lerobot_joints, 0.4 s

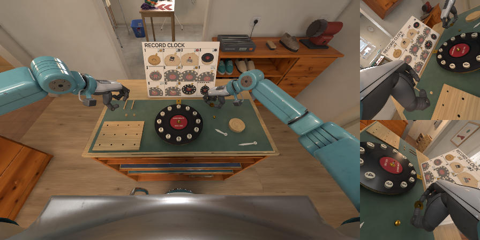R joints 53 36 -50 86 69 -64 -22, 544 -167 81, 1 0 -100, 57 82 0, 10, tips 18 29 106, 18 64 108, 6 45 63. L joints 77 68 -76 120 67 -57 27, 466 246 176, 0 0 -100, -87 49 0, 15, tips 17 -26 106, 17 -68 108, 6 -44 74. Torso joints 366. Base. Head 0 55. Camera 121 0 552, 57 0 -82, 0 -100 0
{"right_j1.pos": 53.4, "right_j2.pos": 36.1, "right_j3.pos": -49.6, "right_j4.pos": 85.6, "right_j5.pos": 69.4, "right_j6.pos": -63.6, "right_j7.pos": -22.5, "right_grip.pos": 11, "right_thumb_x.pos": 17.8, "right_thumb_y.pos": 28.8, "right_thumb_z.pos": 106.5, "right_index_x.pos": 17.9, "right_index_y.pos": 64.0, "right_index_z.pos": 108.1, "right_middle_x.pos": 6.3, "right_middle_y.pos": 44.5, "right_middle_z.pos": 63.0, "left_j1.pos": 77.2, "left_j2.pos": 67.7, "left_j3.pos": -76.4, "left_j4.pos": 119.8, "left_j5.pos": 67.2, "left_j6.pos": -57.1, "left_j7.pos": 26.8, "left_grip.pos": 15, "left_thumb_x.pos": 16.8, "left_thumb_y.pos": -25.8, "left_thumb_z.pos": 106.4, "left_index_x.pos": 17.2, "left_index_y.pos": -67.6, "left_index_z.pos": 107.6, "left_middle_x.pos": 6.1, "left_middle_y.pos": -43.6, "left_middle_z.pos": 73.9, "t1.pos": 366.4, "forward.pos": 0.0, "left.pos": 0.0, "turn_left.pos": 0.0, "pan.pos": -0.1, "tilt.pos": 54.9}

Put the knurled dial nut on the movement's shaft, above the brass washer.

{"right_j1.pos": 58.5, "right_j2.pos": 26.9, "right_j3.pos": -52.8, "right_j4.pos": 76.5, "right_j5.pos": 82.2, "right_j6.pos": -73.7, "right_j7.pos": -50.6, "right_grip.pos": 0, "right_thumb_x.pos": 18.1, "right_thumb_y.pos": 31.4, "right_thumb_z.pos": 105.2, "right_index_x.pos": 18.7, "right_index_y.pos": 58.9, "right_index_z.pos": 106.3, "right_middle_x.pos": 6.3, "right_middle_y.pos": 44.6, "right_middle_z.pos": 63.0, "left_j1.pos": 77.2, "left_j2.pos": 67.8, "left_j3.pos": -76.4, "left_j4.pos": 119.8, "left_j5.pos": 67.2, "left_j6.pos": -57.0, "left_j7.pos": 26.7, "left_grip.pos": 16, "left_thumb_x.pos": 16.7, "left_thumb_y.pos": -25.8, "left_thumb_z.pos": 106.4, "left_index_x.pos": 17.1, "left_index_y.pos": -67.6, "left_index_z.pos": 107.6, "left_middle_x.pos": 6.1, "left_middle_y.pos": -43.9, "left_middle_z.pos": 73.8, "t1.pos": 366.4, "forward.pos": 0.0, "left.pos": 0.0, "turn_left.pos": 0.0, "pan.pos": -0.2, "tilt.pos": 55.0}
